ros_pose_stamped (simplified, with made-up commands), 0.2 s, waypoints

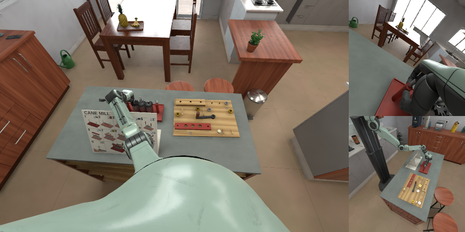R 673 464 104, 5 6 -100, 100 4 5, 6, tips 22 38 129, 24 72 131, 8 54 76, -14 52 67. Base. Head 11 56. Camera 100 14 906, 55 11 -83, 19 -98 0
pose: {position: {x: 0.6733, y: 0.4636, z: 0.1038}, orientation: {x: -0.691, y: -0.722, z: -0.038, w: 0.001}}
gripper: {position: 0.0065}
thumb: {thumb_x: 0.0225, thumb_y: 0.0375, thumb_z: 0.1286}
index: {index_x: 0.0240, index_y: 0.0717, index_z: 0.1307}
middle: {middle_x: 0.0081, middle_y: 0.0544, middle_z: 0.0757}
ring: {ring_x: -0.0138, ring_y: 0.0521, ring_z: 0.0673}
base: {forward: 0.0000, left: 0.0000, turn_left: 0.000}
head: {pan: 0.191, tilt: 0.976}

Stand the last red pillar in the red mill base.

pose: {position: {x: 0.6732, y: 0.4629, z: 0.1043}, orientation: {x: -0.691, y: -0.722, z: -0.038, w: 0.002}}
gripper: {position: 0.0000}
thumb: {thumb_x: 0.0235, thumb_y: 0.0435, thumb_z: 0.1266}
index: {index_x: 0.0250, index_y: 0.0657, index_z: 0.1277}
middle: {middle_x: 0.0082, middle_y: 0.0545, middle_z: 0.0756}
ring: {ring_x: -0.0138, ring_y: 0.0522, ring_z: 0.0674}
base: {forward: 0.0002, left: 0.0000, turn_left: 0.000}
